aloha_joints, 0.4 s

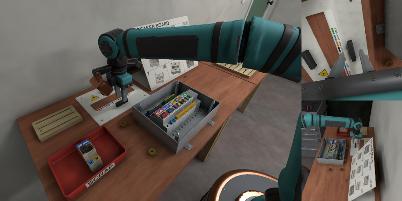R joints 2 15 87 0 78 -72, 808 -30 45, 0 0 -100, -94 35 0, 36. Base. Camera 488 373 460, 31 -69 -66, -90 -43 3
[0.041, 0.262, 1.514, 0.000, 1.359, -1.257, 0.33, 0.000, 0.000, 0.000]

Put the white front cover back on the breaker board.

[0.039, 0.267, 1.542, 0.000, 1.325, -1.255, 0.33, 0.000, 0.000, 0.000]
